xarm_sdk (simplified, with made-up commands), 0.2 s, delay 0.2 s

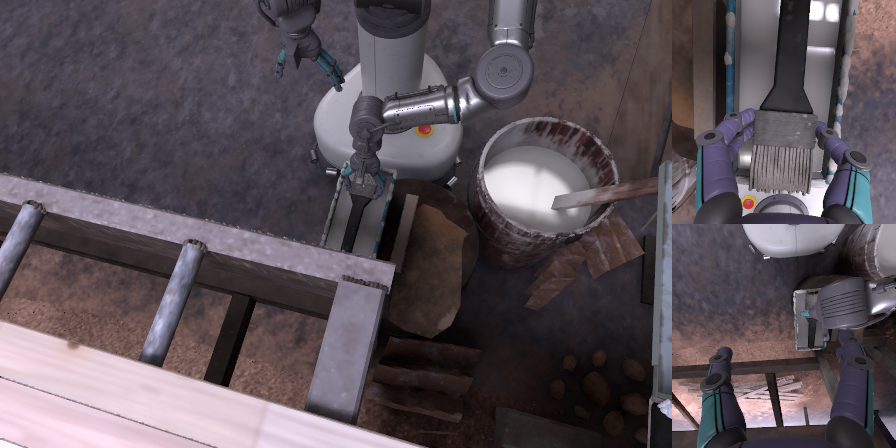R 319 -63 753, 0 0 -100, 0 100 0, 83, tips 0 -50 96, 8 49 97, -8 49 97. L 370 24 492, 34 -1 -94, -1 -100 1, 45, tips 0 29 96, 8 -27 97, -8 -27 96. Camera 740 152 1320, -32 -18 -93, -26 96 -10
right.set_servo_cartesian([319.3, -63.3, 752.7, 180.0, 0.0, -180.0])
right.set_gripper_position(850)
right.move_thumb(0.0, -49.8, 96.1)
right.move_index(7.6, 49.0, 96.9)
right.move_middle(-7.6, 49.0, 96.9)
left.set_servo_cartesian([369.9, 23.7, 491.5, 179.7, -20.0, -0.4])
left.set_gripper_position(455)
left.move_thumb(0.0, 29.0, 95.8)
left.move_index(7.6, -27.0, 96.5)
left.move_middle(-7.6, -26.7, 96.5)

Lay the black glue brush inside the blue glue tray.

left.set_servo_cartesian([369.4, 24.1, 478.8, 179.7, -20.1, -0.7])
left.set_gripper_position(325)
left.move_thumb(0.0, 29.2, 95.8)
